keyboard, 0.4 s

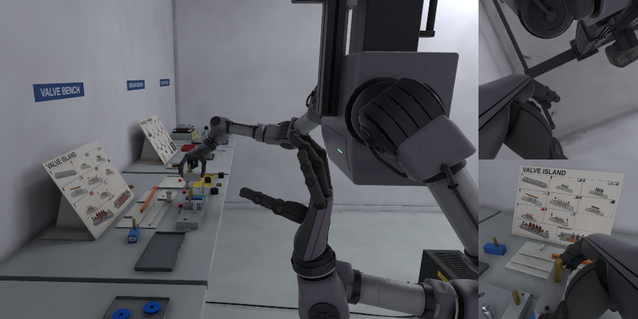R -188 395 1338, -2 85 -52, -100 -1 3, 64, tips 15 8 124, 24 87 125, 5 87 125, -12 43 56, -28 40 50. L 50 131 487, -76 -62 20, -60 78 15, 96, tips 15 12 123, 26 -105 124, 5 -106 125, -16 -106 122, -40 -102 103. Base. Camera 545, 0 24 97, 100 -1 0

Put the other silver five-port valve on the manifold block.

R> d7 f65 w18 x15
